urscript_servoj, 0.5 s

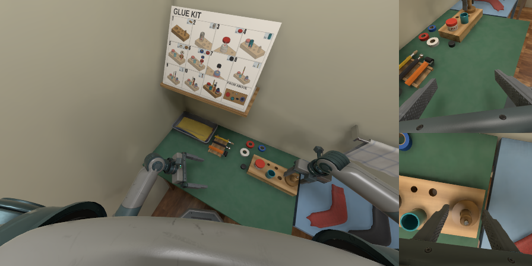R joints -4 65 -23 117 50 -77 58, 401 -472 72, 10 -4 -99, -38 -92 0, 72. L joints -10 14 -17 128 50 -82 -49, 364 13 119, 15 -75 -65, -98 -19 0, 127. Torso joints 855. Base. Head 6 54. Camera 125 5 800, 58 6 -81, 10 -100 0
servoj([-0.0625, 1.1367, -0.3970, 2.0421, 0.8701, -1.3394, 1.0148]) # right
rq_move(112) # right
servoj([-0.1753, 0.2406, -0.2974, 2.2283, 0.8731, -1.4247, -0.8621]) # left
rq_move(2) # left
set_torso([0.855])
set_base([0.000, 0.000, 0.0000])
set_head([0.0992, 0.9474])

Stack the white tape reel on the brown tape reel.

servoj([0.1990, 1.0203, -0.4797, 1.9758, 0.9007, -1.5119, 0.8756]) # right
